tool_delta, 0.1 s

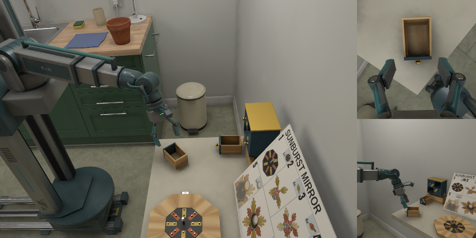R -110 718 784, 22 93 -31, -82 0 -58, 76. Camera 1619, -6 62 78, 100 9 0

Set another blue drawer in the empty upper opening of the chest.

R498502533
